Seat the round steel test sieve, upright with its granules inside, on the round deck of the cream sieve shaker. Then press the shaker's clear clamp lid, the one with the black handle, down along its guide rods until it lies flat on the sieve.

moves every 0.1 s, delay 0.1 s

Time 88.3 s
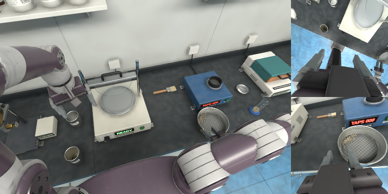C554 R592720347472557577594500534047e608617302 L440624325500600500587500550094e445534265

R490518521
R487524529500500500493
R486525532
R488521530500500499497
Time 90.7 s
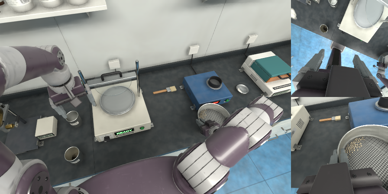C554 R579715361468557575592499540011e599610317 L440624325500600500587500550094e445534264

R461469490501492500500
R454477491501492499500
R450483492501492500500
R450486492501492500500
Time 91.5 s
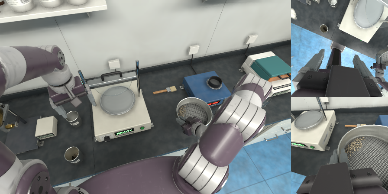C554 R541699354453558567581499558011e579598330 L440624325500600500587500550094e446534264

R472492495501496500500
R483494496501497499500
R492497497
R498498498
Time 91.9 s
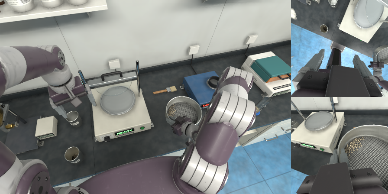C554 R531697352449558564577499563011e572597334 L440624324500600500587500550094e446534264

hold
hold
hold
R493499499502499499500
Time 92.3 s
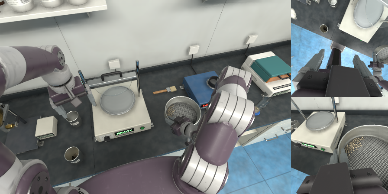C554 R530697352449558564578499563011e571597334 L440624325500600500587500550094e446534264

R484499499502498499500
R471498498501497499500
R459498498500496499500
R450499498501494500500
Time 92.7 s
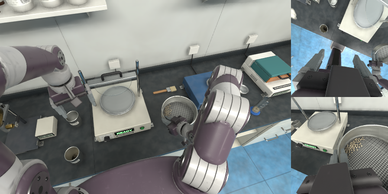C554 R522697352447558563576498565011e557598339 L440624325500600500587500550094e445534264

R445499497501493500500
R444499497501494500500
R445498497501494499500
R445499497501493499500
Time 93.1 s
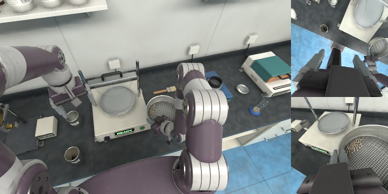C554 R499698351442558558570499571011e527598340 L440624324500600500587500550094e446534264

R445499497502493500500
R446499499501493500500
R446499502501493500500
R447499507501493500500
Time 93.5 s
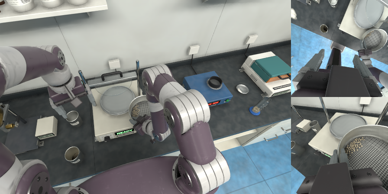C554 R475698351437557552563499578011e504597333 L440624324500600500587500550094e446534264

R450499513501494499500
R454499520501495499500
R459499526502497499500
R465500532502498499500
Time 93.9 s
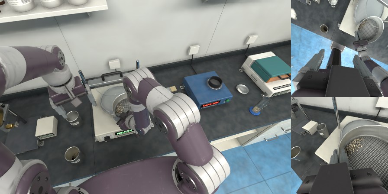C554 R454699358432557546556500583011e494596329 L440624324500600500587500550094e447534264

R470500536501498499500
R475499537
R479499536502499499500
R486498528
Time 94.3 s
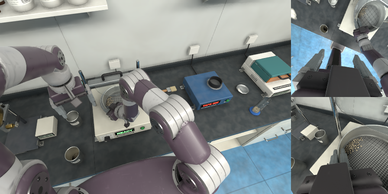C554 R440700372431558544554500584011e493600332 L440624324500600500587500550094e447534264

R494498518
R499497509
R502498503
hold
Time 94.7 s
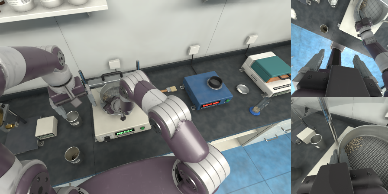C554 R436700379431557544554499584011e493602333 L440624324500600500587500550094e447534264

hold
hold
hold
hold
R502498499
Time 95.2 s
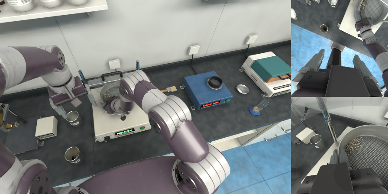C554 R436700379431557544554499584011e493602333 L440624324500600500587500550094e447534264

hold
R502498500
hold
hold
R502501498501500500500
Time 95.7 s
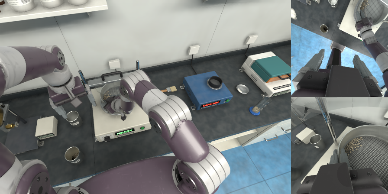C554 R437700379431557544554499584011e493602333 L440624324500600500587500550094e446534264

R502503498500500501500
R502505498
R502505499
R501505499
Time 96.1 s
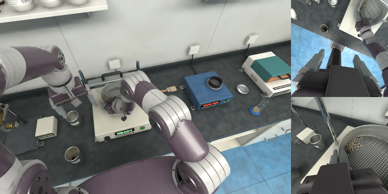C554 R437702379430557544554501584011e494604334 L440624324500600500587500550094e446534264

R501504500
R501502499
hold
hold
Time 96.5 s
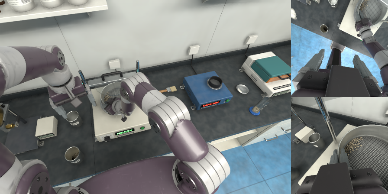C554 R437704379431557544554500584011e493605334 L440624324500600500587500550094e446534264

R501502499500500501531
hold
hold
hold
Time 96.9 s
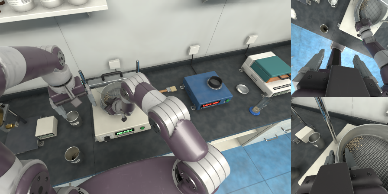C554 R437704379431557544554501584042e493606334 L440624324500600500587500550094e446534264

R502498498
R505494496
R510490493501500501500
R518484488502500502500
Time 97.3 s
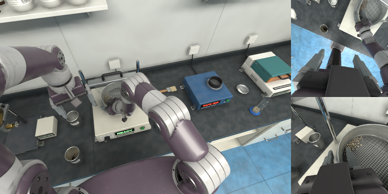C554 R438703378430557544554500584042e494603334 L440624324500600500587500550094e447534264

R525479484502500503497
R529477481502500503500
R530476479502500503491e514477503 Le500500500
R534474477502500503500
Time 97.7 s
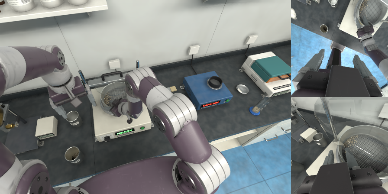C554 R449694372429553546554500584030e500594334 L440624324500600500587500550094e446534264

R535470476502500503489
R528461479501500503500
R518452484501501502491
R510446489501502502500
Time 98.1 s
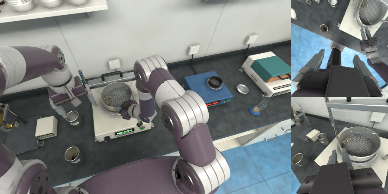C554 R462679363427549547555500584010e507579331 L440624324500600500587500550094e446534264

R503445494501502502490
R498446505501502502500
R494449516502502502500
R489461531502502502500
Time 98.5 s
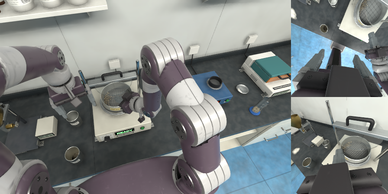C554 R463657364428547551558500582000e513560321 L440624325500600500587500550094e446534265

R485473543501502502500
R483484550501502502500
R482490551501502502500
R483493548501502501500
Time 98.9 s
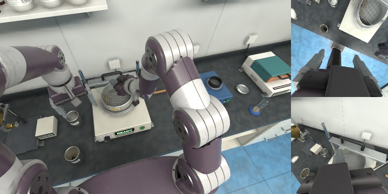C554 R456647382428544554560500580000e513560323 L440624325500600500587500550094e446534264

R485493543502502501500
R490495531501502501500
R494496519
R498497508
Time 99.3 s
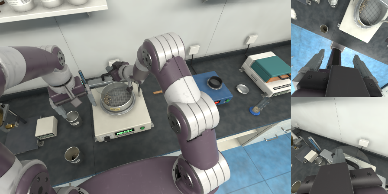C554 R450645399429542556562500579000e511565328 L440624324500600500587500550094e446534264

hold
hold
hold
hold
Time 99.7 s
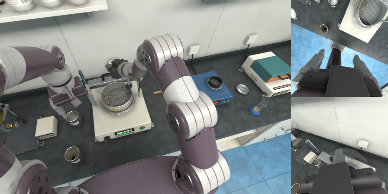C554 R449644400429542556562500578000e511565328 L440624324500600500587500550094e446534264

hold
hold
R500500498
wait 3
R500503499
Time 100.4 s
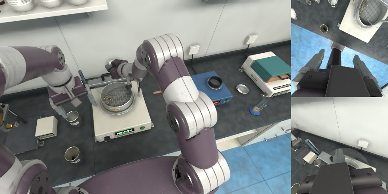C554 R449645400429542556562500578000e511565328 L440624324500600500587500550094e446534264

R499509500501500500500
R499514500
R499516500
R499521500
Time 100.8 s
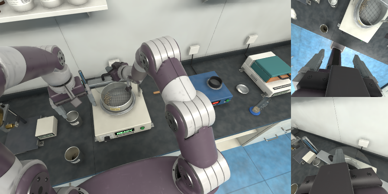C554 R449650401429542557562500578000e510569331 L440624324500600500587500550094e446534264

R500529499
R500535499
R501537499
R501537499
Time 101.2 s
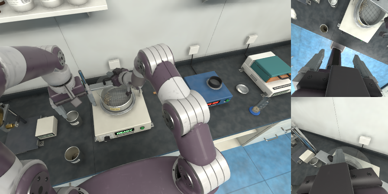C554 R448663401429541557562500578000e507580336 L440624325500600500587500550094e446534265

R501536498
R502532498
R502527497
R502520497
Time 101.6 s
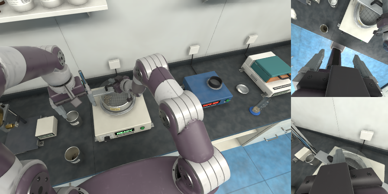C554 R448676401429541557562500578000e506590339 L440624324500600500587500550094e446534264

R502514497
R502511497
R502509497
R502507497
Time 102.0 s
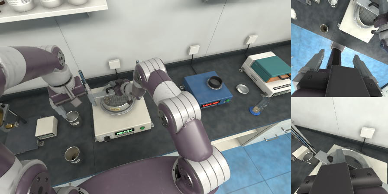C554 R448679401428541557562499578000e505594340 L440624324500600500587500550094e446534264

hold
hold
R504501496
R507495493499500499514
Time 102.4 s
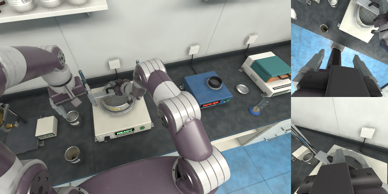C554 R448679401429541557562500578000e505593340 L440624325500600500587500550094e446534264

R515484486499500500512
R524476477500500500534
R532476471
R537483469500500500533
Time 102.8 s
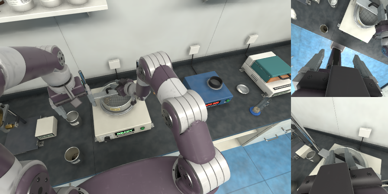C554 R457672393429541557563499578038e510583337 L440624324500600500587500550094e446534264

R538488469
R538489469500500500521
R536490470
R532490473500500500508e521487499 Le500500501
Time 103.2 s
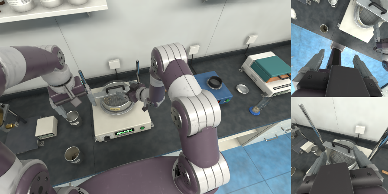C554 R473667381429542557563499578086e520574334 L440624325500600500587500550094e446534264

R523493479
R514495486
R507497493
hold
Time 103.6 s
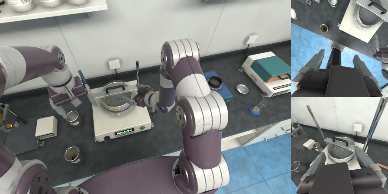C554 R480665375429542557563499578094e524571334 L440624325500600500587500550094e446534264

hold
hold
hold
hold
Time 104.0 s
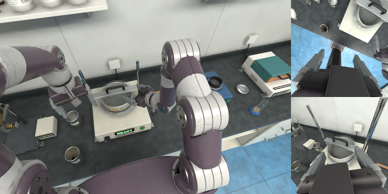C554 R481665375429542557563499578094e524571334 L440624324500600500587500550094e446534264

hold
hold
hold
hold
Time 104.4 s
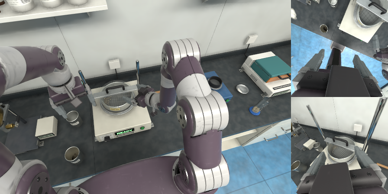C554 R481665375429542557563499578094e524571334 L440624324500600500587500550094e446534264

hold
hold
hold
hold
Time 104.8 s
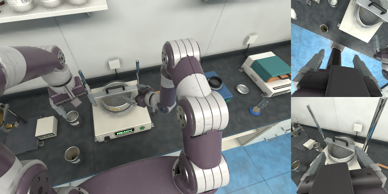C554 R481665375429542557563499578094e524571334 L440624324500600500587500550094e446534264

hold
hold
hold
hold
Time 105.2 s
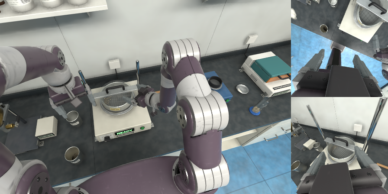C554 R481665375429542557563499578094e524571334 L440624324500600500587500550094e446534264

done
